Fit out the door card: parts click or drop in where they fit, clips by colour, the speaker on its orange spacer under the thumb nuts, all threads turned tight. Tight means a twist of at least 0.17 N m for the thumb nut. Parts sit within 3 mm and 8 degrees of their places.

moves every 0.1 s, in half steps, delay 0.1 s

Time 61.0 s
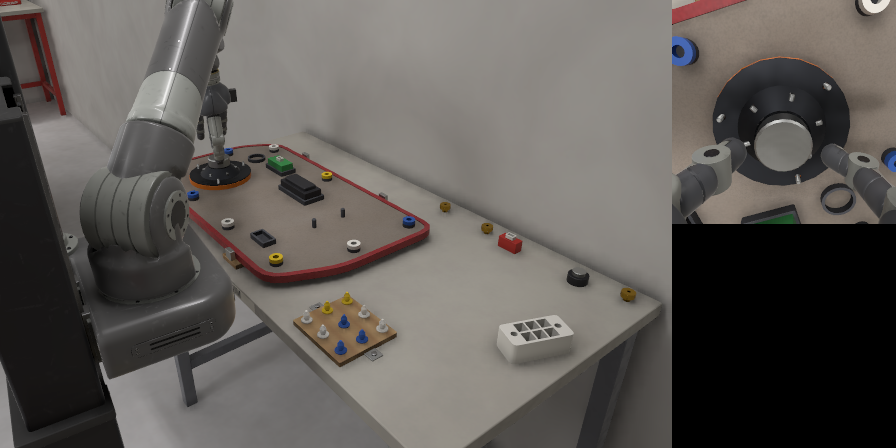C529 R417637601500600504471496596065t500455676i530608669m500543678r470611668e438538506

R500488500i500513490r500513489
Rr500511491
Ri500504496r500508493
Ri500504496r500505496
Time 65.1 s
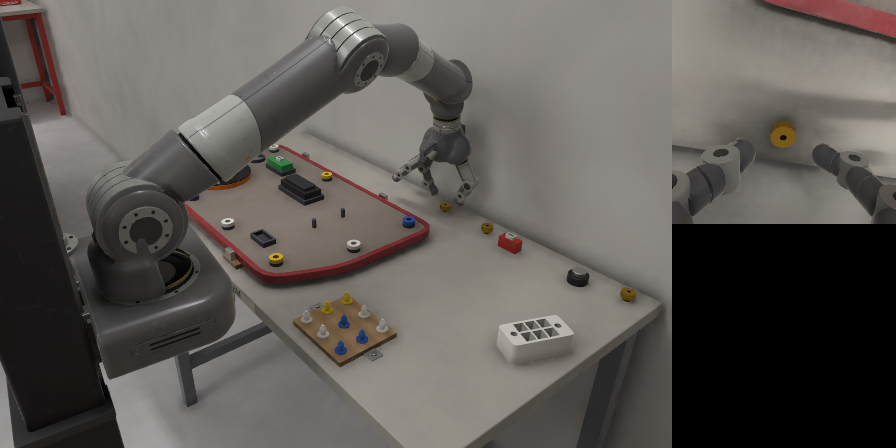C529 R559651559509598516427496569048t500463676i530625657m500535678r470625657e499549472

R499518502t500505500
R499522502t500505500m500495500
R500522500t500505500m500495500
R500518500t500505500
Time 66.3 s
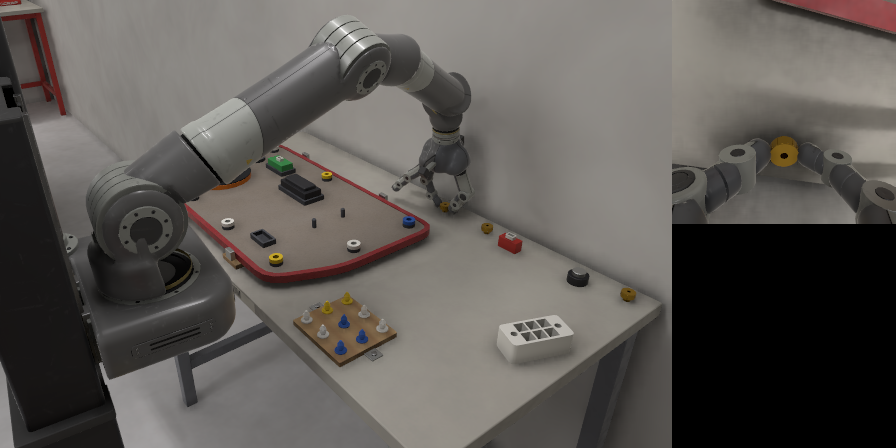C529 R559658559509598516427496569021t500476676i530625657m500521678r470625657e501552473

R500498500t500520492i500493506m500472487r500493506
R500484500i500492506r500492506
R497466501i500492506r500492506
R492444502500498500500i500492506r500492506
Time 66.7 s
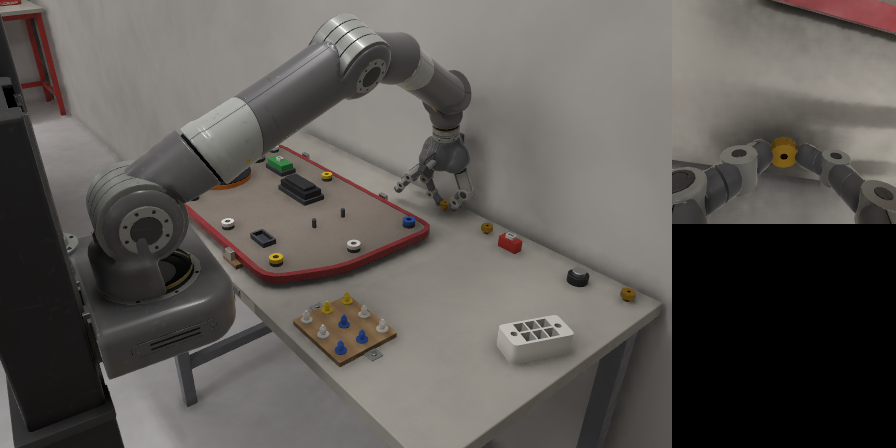C529 R559656559509598516427496569017t500479675i530616664m500519677r470617664e500552473

R485428505i500492505m500473488r500492505
R465420512497498501500i500492505r500492505
R444424521497496501500i500492505r500492505
R423440530500494500500i500492505r500492505
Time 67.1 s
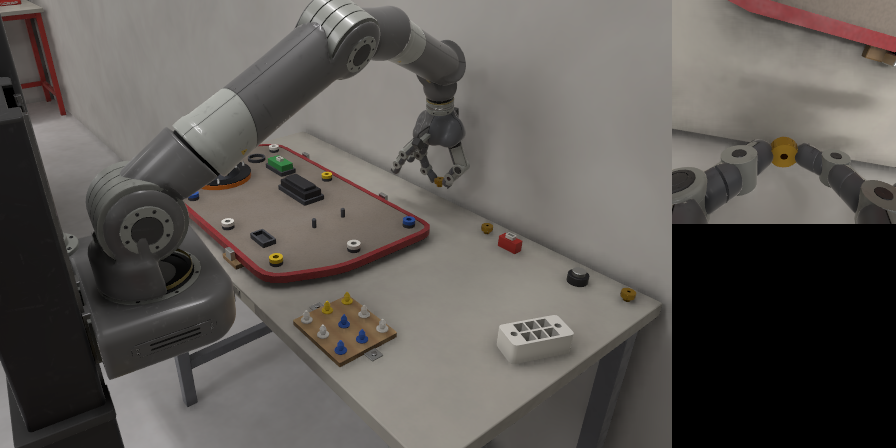C529 R553640561509598516426496567017t500479675i530607670m500519677r470607670e496543472

R410460536500492500500i500492504r500492504e469462503
R401480540499492502500
R401492540499494502500
R399496539500492500500i500496501r500496501
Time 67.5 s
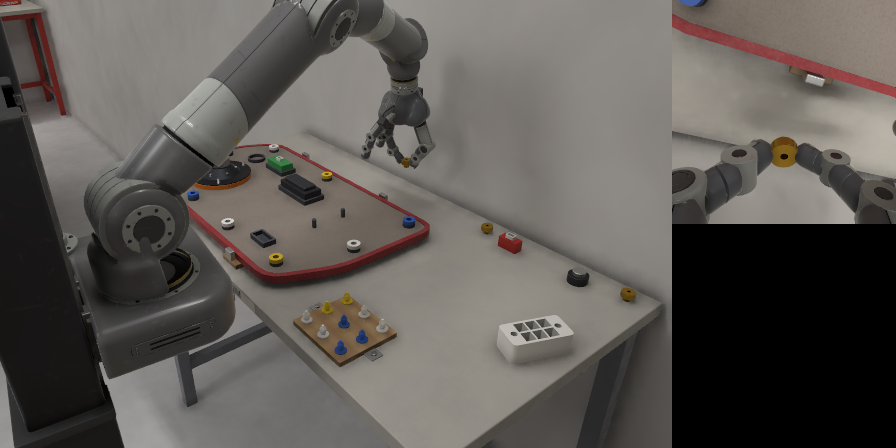C529 R533633569508598517422496563017t500479675i530598675m500519677r470598675e488535472

R399498539500492500500
R399500539499492502500
R399500539499492502500
R401500540500492500500
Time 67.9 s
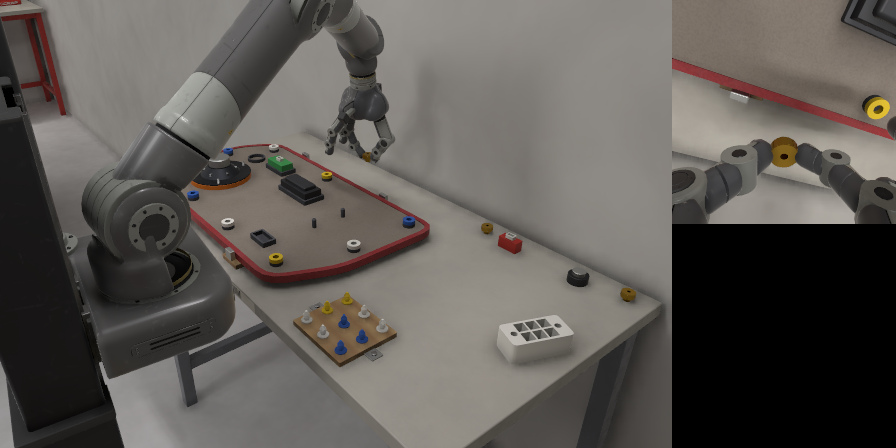C529 R511632579507598517419496558017t500479675i530594676m500519677r470594676e480530477

R401498540502492501500
R399498539502492501500
R399500539500492500500
R399500539500492500500
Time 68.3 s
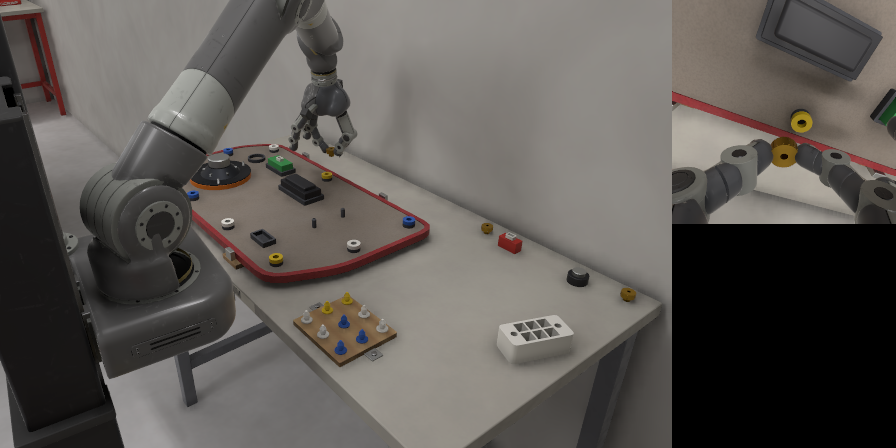C529 R488632588506598518415496553017t500479675i530594676m500519677r470594676e472529483

R399500539500492500500
R399500539500492500500
R399498539502492501500
R401500540502492501500
